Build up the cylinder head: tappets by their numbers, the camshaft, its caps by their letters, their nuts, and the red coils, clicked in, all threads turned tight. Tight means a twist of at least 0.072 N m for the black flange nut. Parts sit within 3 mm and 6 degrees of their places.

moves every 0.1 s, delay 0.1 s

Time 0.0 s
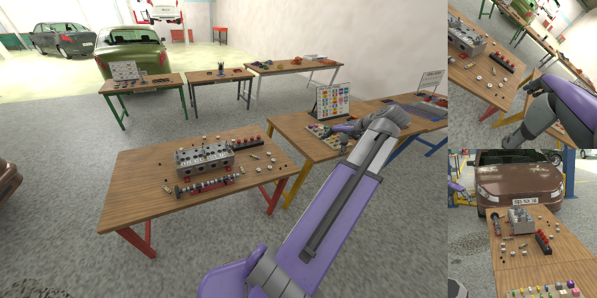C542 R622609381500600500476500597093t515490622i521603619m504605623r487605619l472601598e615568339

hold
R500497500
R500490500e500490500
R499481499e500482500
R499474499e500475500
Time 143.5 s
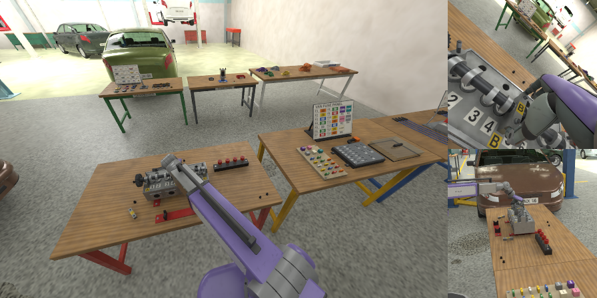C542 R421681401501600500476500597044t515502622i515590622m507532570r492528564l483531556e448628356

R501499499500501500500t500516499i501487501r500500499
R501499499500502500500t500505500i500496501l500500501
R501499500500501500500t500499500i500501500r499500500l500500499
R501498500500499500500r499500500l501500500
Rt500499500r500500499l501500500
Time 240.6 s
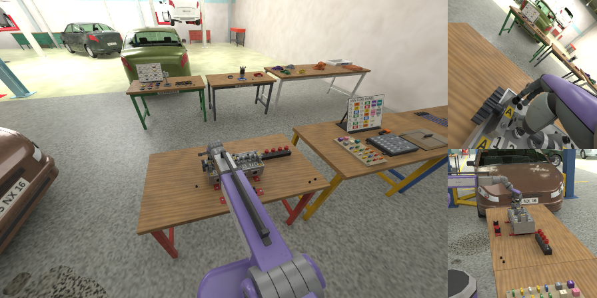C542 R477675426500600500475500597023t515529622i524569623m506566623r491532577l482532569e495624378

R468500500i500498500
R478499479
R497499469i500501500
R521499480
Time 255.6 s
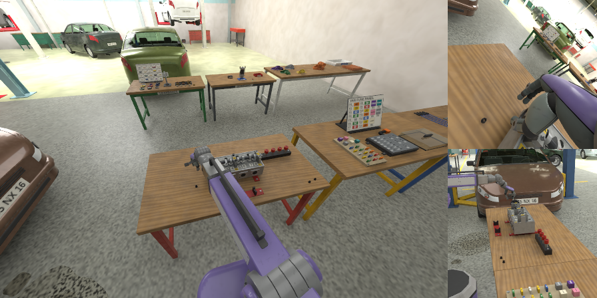C542 R452679404500600500446500584036t515522622i524573623m506573623r492531577l482531569e482629360

R494555492500493501500
R497556495500496501500
R499551497500498500500
R500542498
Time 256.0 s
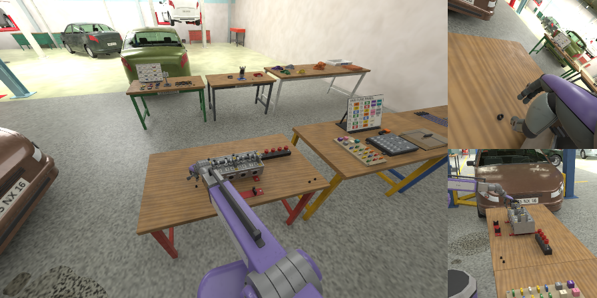C542 R450699401500600500439500580036t515522622i524573623m506573623r492531579l482532570e481643359

R500528498
R501513499
hold
hold
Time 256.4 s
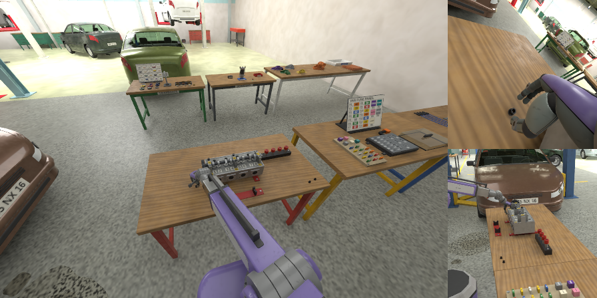C542 R449712401500600500439500579036t515522622i524573623m506573623r492531579l482532570e481654359

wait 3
R500499500
hold
hold
R501498500
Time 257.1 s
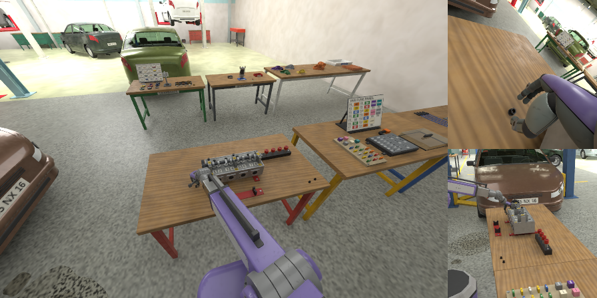C542 R449712401500600500439500579036t515522622i524573623m506573623r492531579l482532570e481654360

hold
hold
R501508500t500503500i500496500m500496500
R501517500499499501500t500505500i500494500m500494500
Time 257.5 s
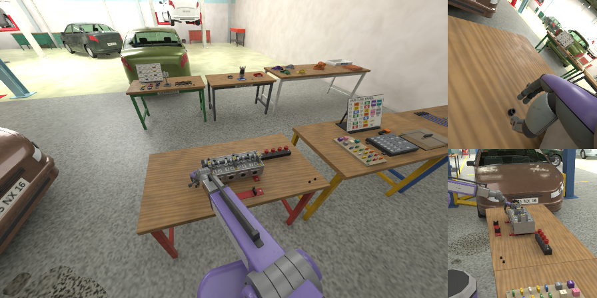C542 R449712401500600500439500579036t515522622i524573623m506573623r492531579l482532570e481653360

R501519500i500494500
R501515499t500504500i500494500m500494500
R501508499t500504501i500494500m500494500
Rt500503500i500494499m500494500
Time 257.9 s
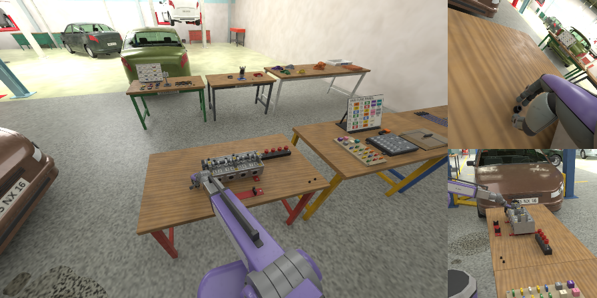C542 R449719401499600499438500579023t515527622i524565623m506566623r492531579l482532570e481659361

R501500500t500504500i500494499m500494500
Rt500505500m500494500
hold
Rt500505500i500498500
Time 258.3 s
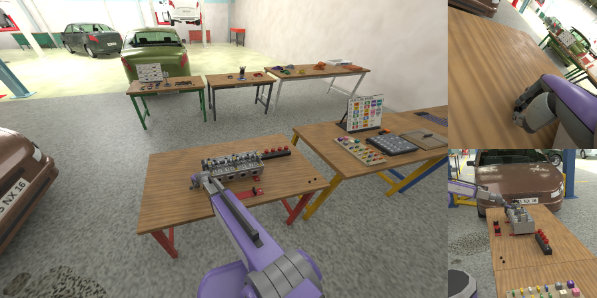C542 R449719401499600499438500579011t515532622i524559622m506558623r492531579l482532570e481660361

Rt500505500i500498500
Rt500504499m500497499r500500499
Rt500505498i500498500m500495498r500499496l501500497
Rl501499496
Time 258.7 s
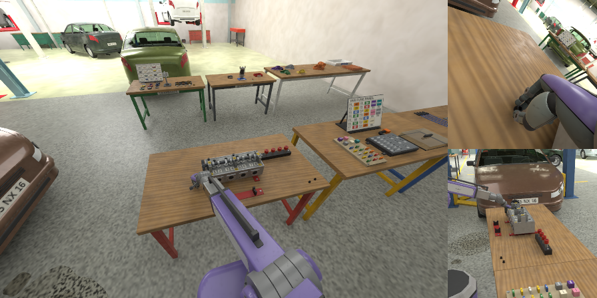C542 R449719401499600499438500579008t516535623i524557622m507558624r492531578l482532570e481660361

Rt500507498i499496499m499493498r500499496
Rt500508497m499492497r500499496l501499496
Rt500510497i499496499r500499496l502500496
R501492499t500511496r500499496l502500496
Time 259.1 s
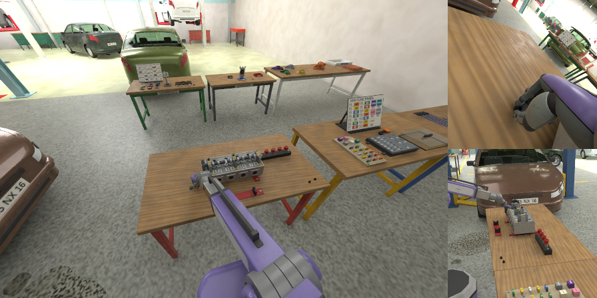C542 R449719401499600499438500579006t516535622i523555621m506556623r492530574l483531565e481660361

R501479500r500499496l501500496
R502464500500501500500r500499496l500499496
R503453501
R504447501500501500500r500499496l500500497
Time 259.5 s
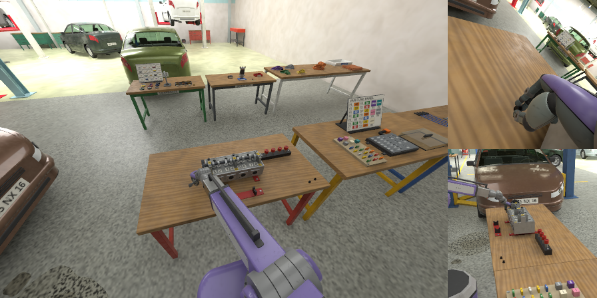C542 R450707401500600499439500579005t516535622i523555621m506556623r492528569l483530559e481650360

R505445502500502500500t500511496m500492497r500500496
R507445503500503500500t500513495i499496499m500492496
R509446504500504500500t500514495i499495499m499491496r500500497
R514448506500505500500r500500497
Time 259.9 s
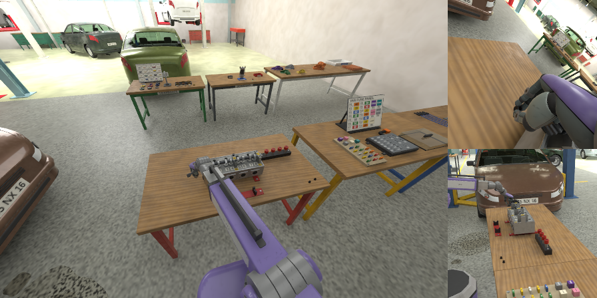C542 R452685402499600499442500581005t516535622i523555621m506556623r492528566l483531557e483632360

R519450508500508500500
R525456511500511500500m500492496
R530467514500514500500
R535482517500515500500t500512496i499496499m500493497r500501498
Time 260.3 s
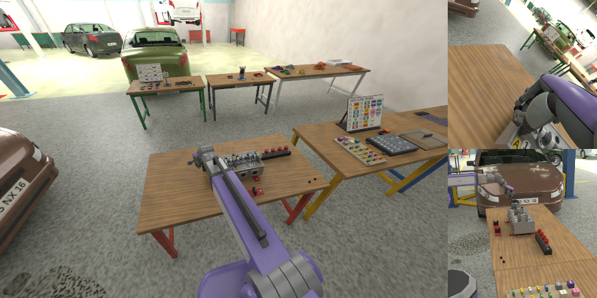C542 R459669406499600499452500588004t515536622i523555621m506555623r492528565l483531557e486620360

R538495518500517500500t500511496m500494497
R535506517500516499500i499497499
R526515512500512499500t500510496
R515515507500507500500m500494497r499500499
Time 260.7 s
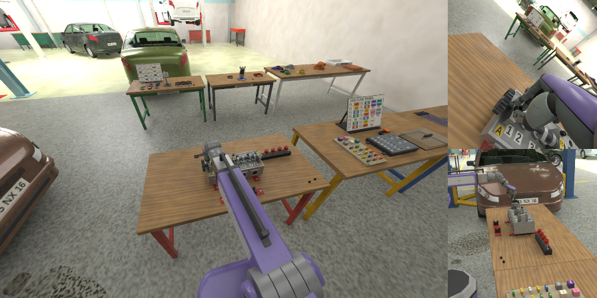C542 R474669413499600499473501596005t515535622i523555621m506555623r493529564l483531557e494619364

Rt500508497i500498499
Rm500495497
R501499499t500509497
hold
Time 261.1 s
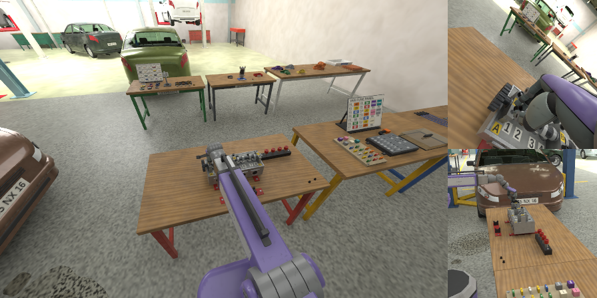C542 R475671414499600499476501597005t515535622i524555621m506555623r492529564l483531557e495620364

hold
hold
R500503499501500499500
R500506499
R500507499501500499500
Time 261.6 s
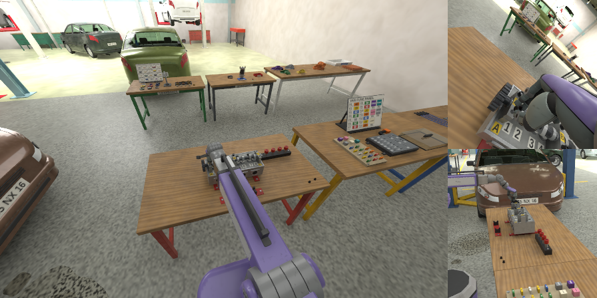C542 R475672414500600500476500597005t515535622i524555621m506555623r492529564l483531557e494622364

R501505499
R501504499
R501504500
hold
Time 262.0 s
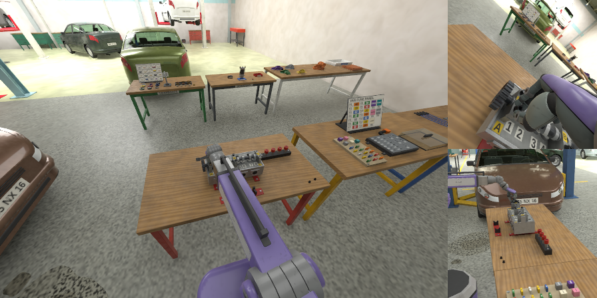C542 R475675414501600500476500597005t515535622i524555621m506555623r492529564l483531557e494624364

hold
Rt500512496i499497499m499494498
Rt501513496i499496499
Rt501514495i499495499m500493498
R501499500500499500500t500507497i499498499m500497498
R501499500500498500500t500499500i500501500m500500499r500500501l500500501
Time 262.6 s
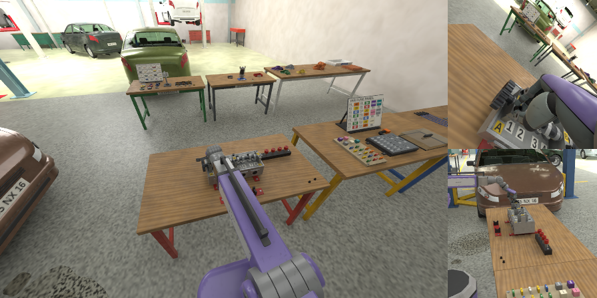C542 R475675414501600500475500597004t515535622i524555621m506554623r492529564l483531557e494624364

Rm500501499r500500501l500500501
R501499500500501500500t500499500i500501500m500501500r500500499l501500500
R507499501i500501500m500502500r500500499l500500499
R516500502t500499499i500502500
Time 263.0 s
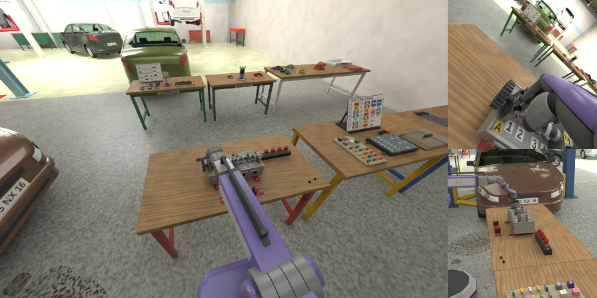C542 R475675414501600500475500597008t515533622i524556622m506556622r492528565l483531557e495624364

R518500506t500495500i500505501m500506500r500500501l500500501
R511500510t500494500i500509501m500509500r499501505l500500502
R492500507t500496500i499508500r500501506l500501507
R473500499t500499500i500504500l500501510
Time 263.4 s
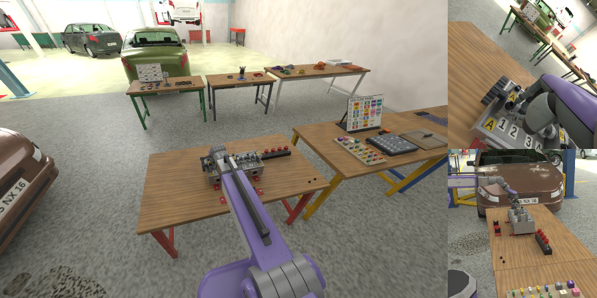C542 R480675417501600500475500597020t515529622i524564623m506563622r492529567l482531558e498624366

R471499487t500501500r500502508l500501510
R486499476r499502507
R510499478r499501506l500501504
R531499489l500501502
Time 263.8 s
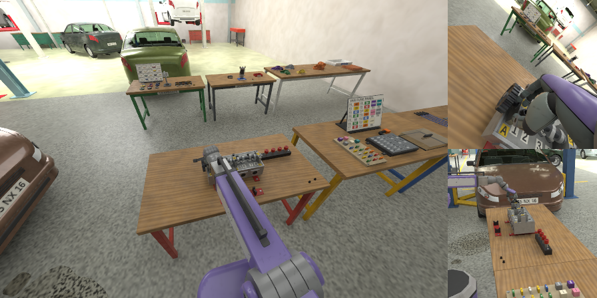C542 R473676410501600501475500597024t515529622i524566623m506569623r491531577l482532569e493624360

R532499508r500500501l500501502
R517500525i499498500m500493499
R493500525500501500500i497492499
R471499511i499497500m501500500
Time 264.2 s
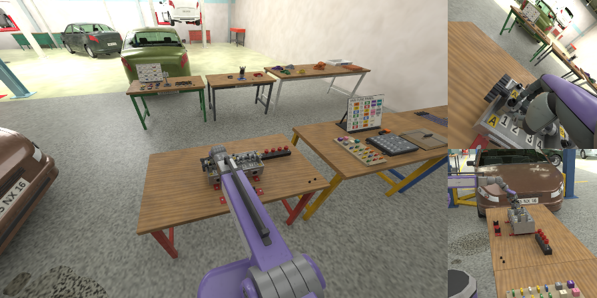C542 R480676416500600500475500597022t515529622i524567623m506566623r491531578l482532570e498624364

R471499488m500501500
R486499471i500501500
R509499473t508507499
R531499489t502502500
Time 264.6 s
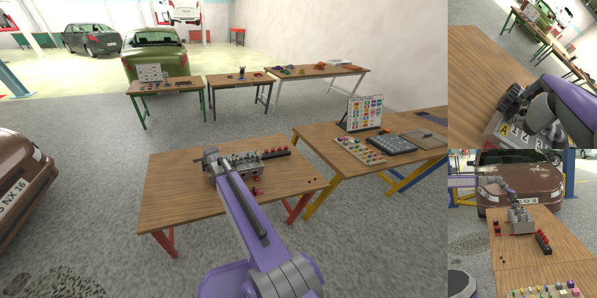C542 R473676410501600501476499597025t515529622i523566623m507571624r491531578l482532570e493624360

R532500510m500495499
R517500527t499500500m499490498
R494500526i498491499m500497499
R472499510i500497500
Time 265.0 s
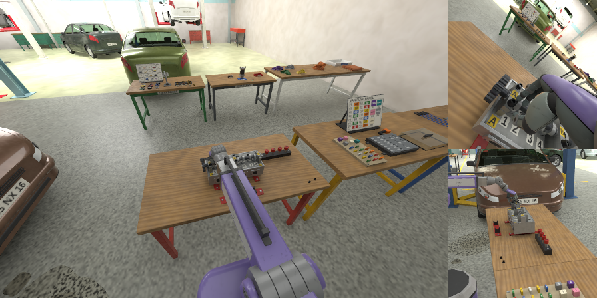C542 R478676417500600500476500597021t515529622i524567623m506565623r491531578l482532570e497624366

R471499488i500499500m500501500
R486499471
R509499473t509506499
R531499489t503502500
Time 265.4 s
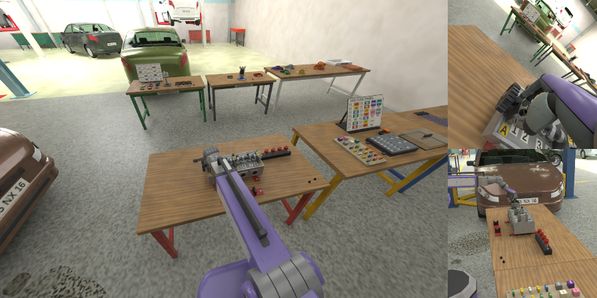C542 R473676410501600501476499597024t515529622i524566623m507570624r491531578l482532570e493624360

R532499510t501500500
R517500526t499500500m499490498
R494500526i498492499m500497499
R472499511
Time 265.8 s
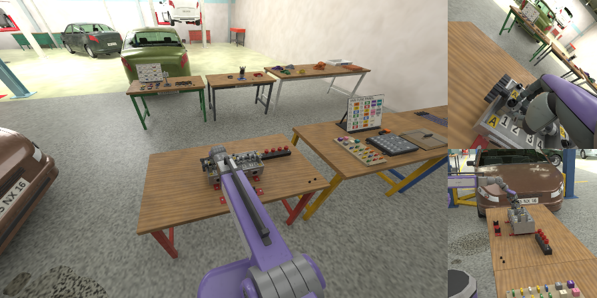C542 R478676417500600500476500597021t515529622i524566623m506565623r491531578l482532570e497624366

R471499489i500499500m500501500
R486499471
R509499472t510506499i500501500
R531499489t503502500
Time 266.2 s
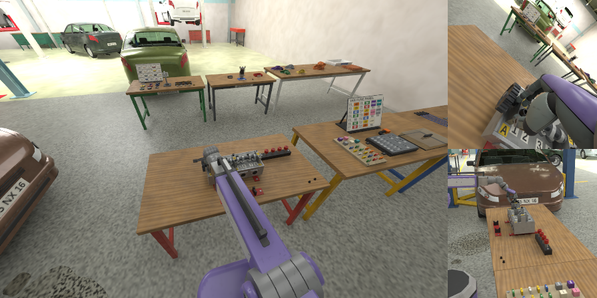C542 R472676411501600501476500597023t514528622i524565623m506567623r491531578l482532570e491624363

R532500510
R517500527t499500500m499490498
R494500526t499500500i497492499m500497499
R472499510i499497500
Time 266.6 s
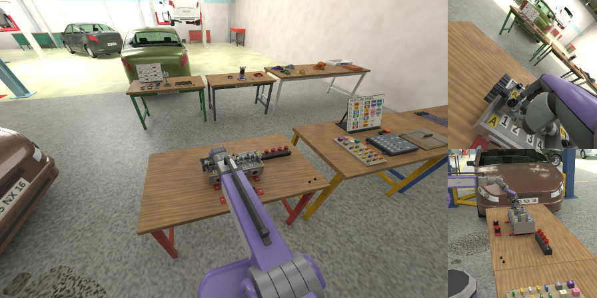C542 R478676417500600500476500597022t515529622i524567623m506565623r491531578l482532570e497624367

R471499488i500499500m500501500
R486499471
R508499473t509506500
R531499489t503502500
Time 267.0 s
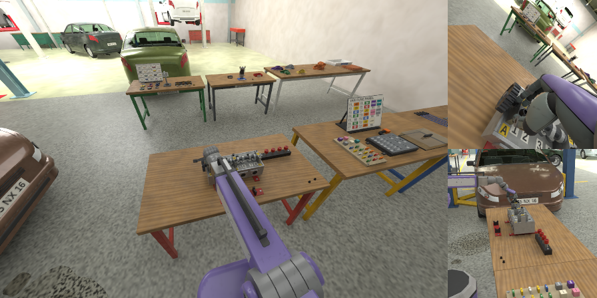C542 R472676411501600501476500597023t514528622i524566623m506567623r491531578l482532570e491624363

R532500510t500501500
R517500526t499500500m500490498
R494500526i497492499m500497500
R472499511i499498500
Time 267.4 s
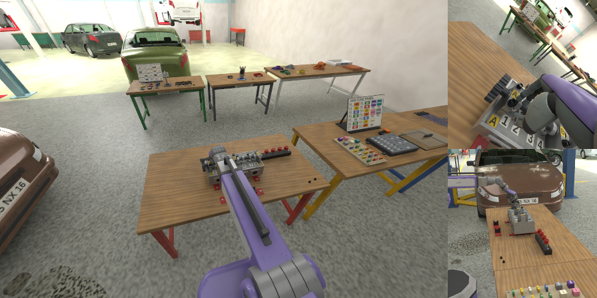C542 R480676416500600500476500597022t515529622i524567623m506566623r491531578l482532570e498624363

R471499488m500501500
R486499471
R509499473t509506499
R531499489t503502499
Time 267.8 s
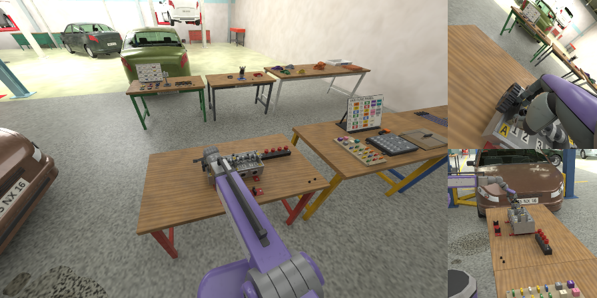C542 R473676410501600501476499597024t515529622i523566623m507570624r491531578l482532570e493624360

R532499510t501501500
R517500526t499500500m499490498
R494499525i498492499m500497499
R472499510i500498499
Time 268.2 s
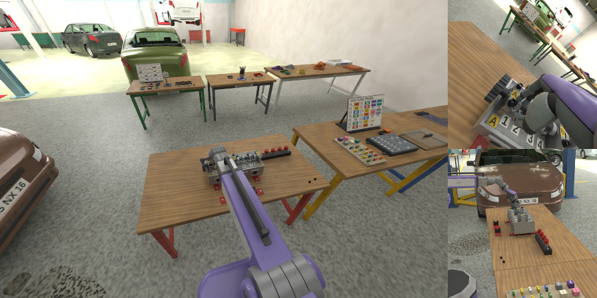C542 R478676417500600500476500597021t515529622i523566623m506565623r491531578l482532570e497624366

R471499489m500501500
R486499472t505501500
R509500473t509506499
R531500489t503502500
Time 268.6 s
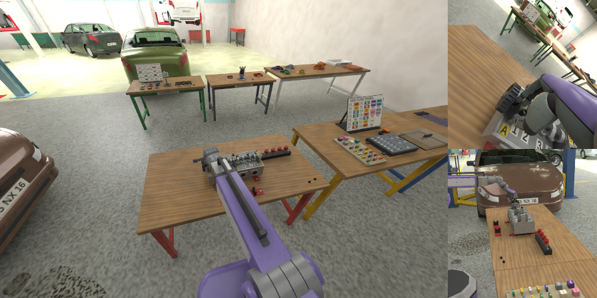C542 R472676411501600501476500597023t514528622i524566622m506566623r491531578l482532570e491624363

R532500510t500501500
R517499526t499500500i499499500m499490498
R494499525i498492499m500497499
R472499511i499498500
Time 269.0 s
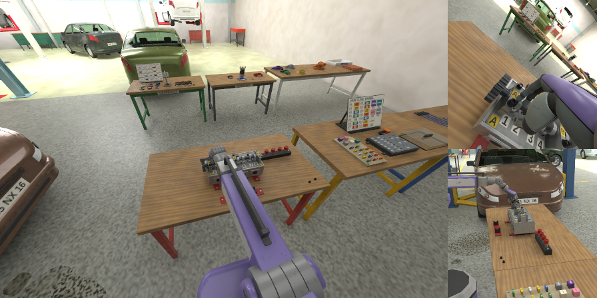C542 R478676417500600500476500597021t515529622i524566623m506565623r491531578l482532570e497624366

R471500489m500501500
R486499471
R509499473t509506499
R531499489t502502500i501500500
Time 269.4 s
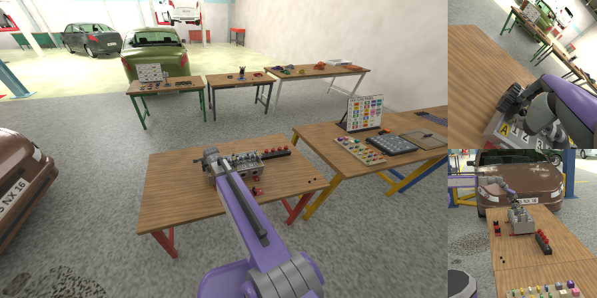C542 R473676410501600501476499597025t515529622i523566623m507571624r491531578l482532570e493624360

R527500505499496500500
R505500511499489500500m499490498
R489500509500487500500i497491499m500497499
R489500505i498493499m500499500
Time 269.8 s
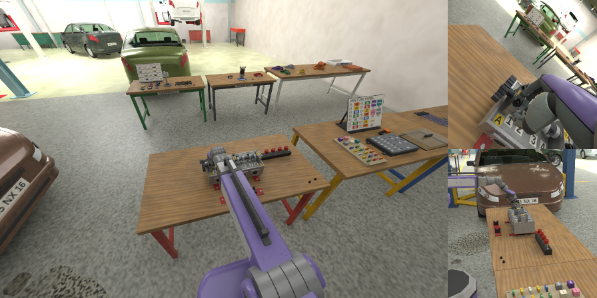C542 R476676412500600500465500594022t515529622i524567623m506565623r491531578l482532570e497625363

R497500501500497500500i499498500m500501500
hold
Ri500501500
R501499500500501500500
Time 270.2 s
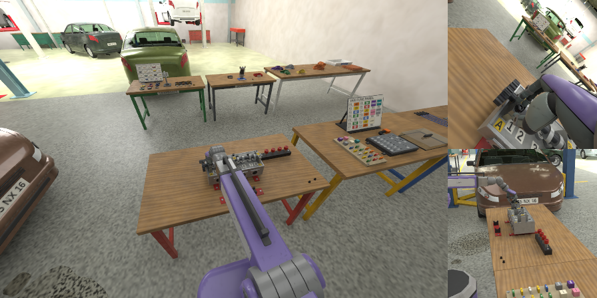C542 R475677413500600500463500593021t515529622i523565623m506566623r491531578l482532570e497625364

R501498500500508500500
R502498500500514500500
R511498502500512500500
R519498506
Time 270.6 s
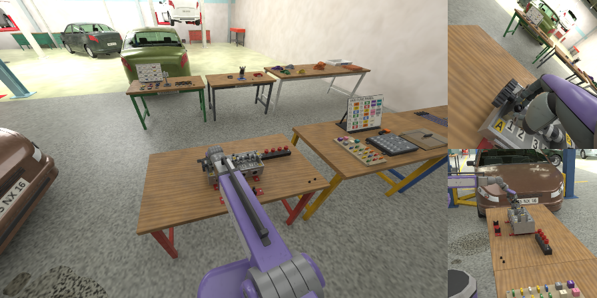C542 R476676413501600500475500597021t515529622i523565623m506566623r491531578l482532570e496624363

R515499512500501501500
R501499514
R482499507
R469499494
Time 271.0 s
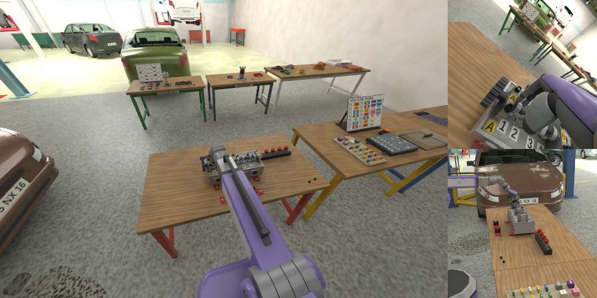C542 R477676417500600500476500597021t515529622i523565623m506566623r491531578l482532570e496624367

R478499478
R496499469t509504500
R521500480
R534500499
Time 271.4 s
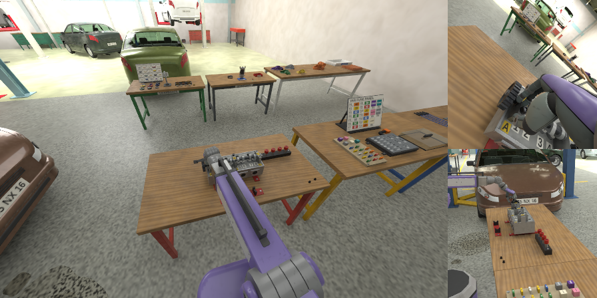C542 R474676409500600500476499597026t515529622i523565623m507574624r491531578l482532570e494624359

R526500519t499500500m499491498
R508499529t499500500m500493499
R482499520i498494500m500498500
R468499500i500499500m500501500
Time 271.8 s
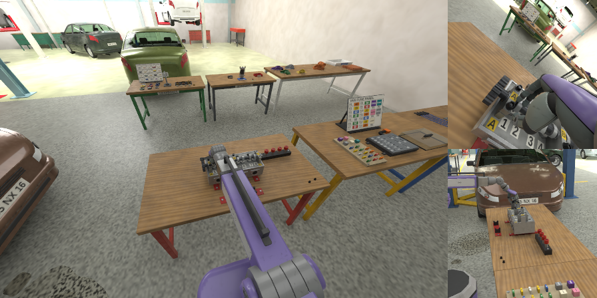C542 R479676417499600500476500597021t515529622i524566623m506565623r491531578l482532570e498624365

R478499479m500501500
R496499469t511502500m500501500
R520499478t509504499
R533499497500499500500t502501500
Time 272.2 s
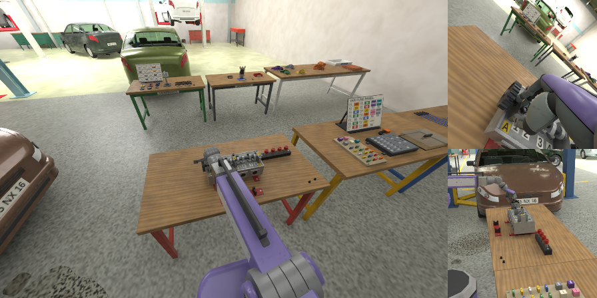C542 R473676410500600500476500597025t515529622i524566623m507571624r491531578l482532570e492624361

R518500509500493500500m499491498
R497501512500483499500m499491498
R491501509500467499500i496493499m500498500
R494500503500456500500i498496499
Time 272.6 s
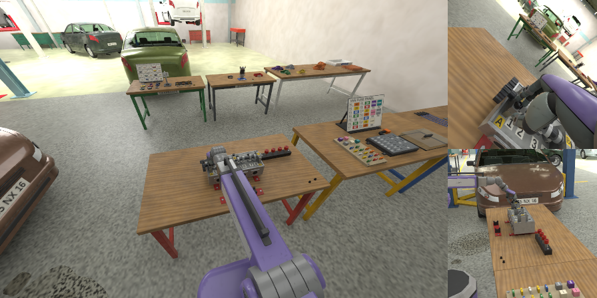C542 R475677412501600500454500589021t515529622i524566623m506565623r491531578l482532570e499625366

R499498501500466501500i500499499
Ri500501500m500501500
hold
hold
